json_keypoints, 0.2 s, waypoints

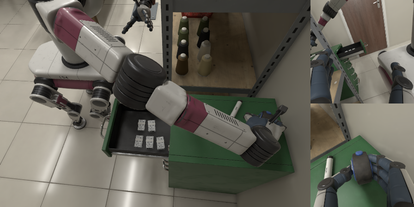R 862 -392 149, 44 63 -64, 82 -57 1, 26, tips 0 -23 143, 23 20 145, 0 21 145, -23 23 146. L 344 88 155, -12 -99 -7, -92 14 -37, 126, tips 0 76 145, 23 -74 147, 0 -74 147, -23 -74 147. Camera 560 -707 747, -11 52 -85, 99 11 -6
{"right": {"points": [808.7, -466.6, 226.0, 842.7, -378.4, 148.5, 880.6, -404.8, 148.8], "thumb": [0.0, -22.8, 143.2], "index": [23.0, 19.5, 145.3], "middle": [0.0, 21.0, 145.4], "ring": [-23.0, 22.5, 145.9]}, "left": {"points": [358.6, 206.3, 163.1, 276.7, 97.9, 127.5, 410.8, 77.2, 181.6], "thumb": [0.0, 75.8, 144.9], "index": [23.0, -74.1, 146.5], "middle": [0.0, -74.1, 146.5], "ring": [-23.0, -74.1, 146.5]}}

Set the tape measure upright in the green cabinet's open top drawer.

{"right": {"points": [803.0, -467.9, 243.4, 843.0, -383.8, 166.1, 868.9, -401.8, 166.3], "thumb": [0.0, 4.3, 131.1], "index": [23.0, 5.9, 140.9], "middle": [0.0, 5.4, 140.3], "ring": [-23.0, 4.9, 140.5]}, "left": {"points": [358.6, 206.2, 163.1, 276.6, 97.8, 127.5, 410.8, 77.1, 181.6]}}
